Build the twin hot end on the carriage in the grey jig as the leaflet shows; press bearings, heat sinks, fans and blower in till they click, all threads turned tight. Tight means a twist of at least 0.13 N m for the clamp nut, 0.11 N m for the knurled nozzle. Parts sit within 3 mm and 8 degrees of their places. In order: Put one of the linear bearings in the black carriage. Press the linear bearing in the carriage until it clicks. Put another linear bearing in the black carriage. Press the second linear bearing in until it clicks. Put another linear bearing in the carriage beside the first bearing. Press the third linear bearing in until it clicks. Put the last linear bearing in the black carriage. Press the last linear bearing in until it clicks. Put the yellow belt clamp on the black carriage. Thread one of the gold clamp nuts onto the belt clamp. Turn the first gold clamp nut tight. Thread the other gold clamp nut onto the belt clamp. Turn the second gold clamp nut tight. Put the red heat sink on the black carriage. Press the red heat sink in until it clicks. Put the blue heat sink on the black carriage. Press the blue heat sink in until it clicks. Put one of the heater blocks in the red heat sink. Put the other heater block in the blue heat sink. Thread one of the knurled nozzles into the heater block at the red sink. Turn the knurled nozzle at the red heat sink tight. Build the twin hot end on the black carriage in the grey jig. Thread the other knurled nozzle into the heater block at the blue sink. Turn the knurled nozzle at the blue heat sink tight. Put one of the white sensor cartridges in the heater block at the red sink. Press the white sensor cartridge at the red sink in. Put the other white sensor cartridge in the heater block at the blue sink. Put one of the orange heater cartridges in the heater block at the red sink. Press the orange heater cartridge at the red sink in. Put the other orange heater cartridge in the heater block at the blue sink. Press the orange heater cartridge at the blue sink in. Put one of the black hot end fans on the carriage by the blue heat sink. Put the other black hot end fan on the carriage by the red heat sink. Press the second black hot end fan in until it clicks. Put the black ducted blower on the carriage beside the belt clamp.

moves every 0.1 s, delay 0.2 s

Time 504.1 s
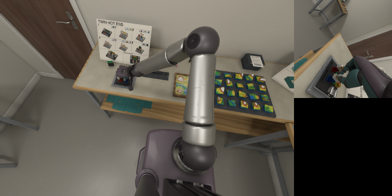C562 R461673383499591542402492516000t515538625i516556626m507545563r490542556l478541551e544564331

R502499502492500502500
hold
hold
hold
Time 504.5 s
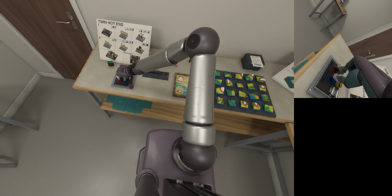C562 R462674384498593536402491517000t515538625i516556626m507545563r490542556l478541551e545565331

hold
R501501499t503512496
R501503499
R501505499
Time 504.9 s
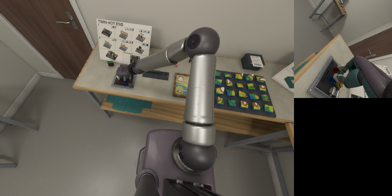C562 R462674383498594535402491517000t515538625i516556626m507545563r490542556l478541551e545565331

R500505499
R500505499
R500505499
R501504499
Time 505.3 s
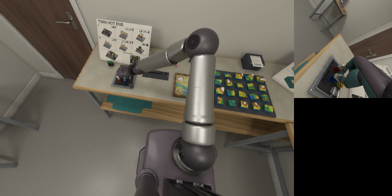C562 R462675384498594535402491517000t516538625i516556626m507545563r490542556l478541551e545566332

hold
hold
hold
Rt501506498i501494498
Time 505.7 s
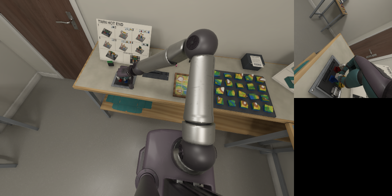C562 R461676384498594535402491517000t516538624i516556626m507545563r490542556l478541551e545567333

Rt501500500i500499500
Rt500498500i500502500
Rt500496500i499504500
Rt500493499i499507499m500500502r500499502l500499501
Rm500499505r500497503l500499504
Rt500496500i500503500m500499504r500498506l500499503
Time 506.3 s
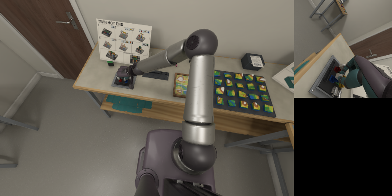C562 R461677384498594534402491517001t515536625i516558626m507545563r490542556l478541551e545567333

Rt500499500m499499507r500499504l501499506
Rr500500503
Rt500501500m499500505r500500502
R501493499m500500502r500500502l500500502
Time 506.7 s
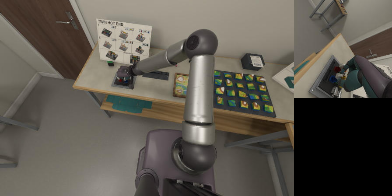C562 R462677384498594535402491517009t515530624i515564626m507544568r490540561l478540555e545567333

R501482499m500500502r500500502
R509475505r500500502
R522475515500499499500r500500502
R536483526e519494494
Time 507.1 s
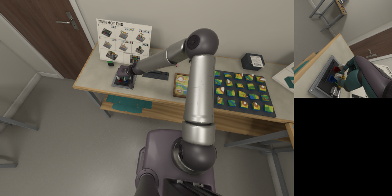C562 R462674384498594535402491517008t515531624i516563626m506543573r490540564l479539559e545566332

R545493534499500499500e524504500
R548502537e526512505
R549507537499500500500
R549509537499499500500
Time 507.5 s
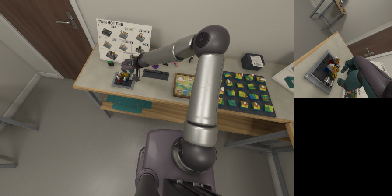C562 R472668392498594534402492516008t515531624i516563626m506543574r490540566l479540559e551562329

R549511536499499499500
R546515535
R542520531499500499500
R533525524
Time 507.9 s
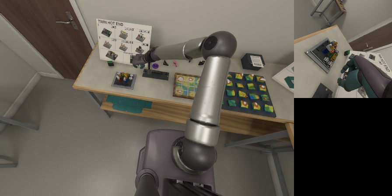C562 R489671405498594533401493516008t515531624i516563626m506543574r490540566l479540559e561569332

R520527514
R509522505
hold
R501503499
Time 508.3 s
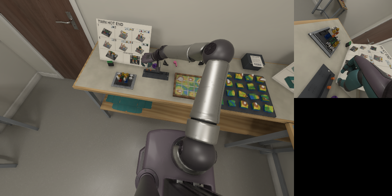C562 R501680415499595532401494516008t515531624i516563626m506543574r490540566l479540559e565579335

R501499499500500500500
hold
hold
R500499499
